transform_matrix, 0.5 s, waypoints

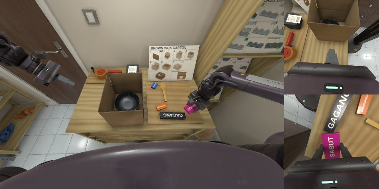R 372 -369 914, 0 0 -100, 91 42 0, 53. L 486 331 1106, -4 -57 -82, -100 7 0, 0. Base. Head -6 56. Camera 124 -8 1491, 55 -6 -83, -10 -99 0
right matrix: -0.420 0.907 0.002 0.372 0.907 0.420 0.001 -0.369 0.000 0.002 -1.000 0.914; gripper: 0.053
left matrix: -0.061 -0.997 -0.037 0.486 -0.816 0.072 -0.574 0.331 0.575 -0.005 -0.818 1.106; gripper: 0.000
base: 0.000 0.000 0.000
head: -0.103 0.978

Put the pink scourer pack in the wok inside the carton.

right matrix: -0.421 0.907 -0.002 0.413 0.907 0.421 0.002 -0.223 0.003 -0.001 -1.000 1.025; gripper: 0.043
left matrix: -0.061 -0.997 -0.038 0.487 -0.816 0.072 -0.574 0.332 0.575 -0.004 -0.818 1.105
head: -0.105 0.977
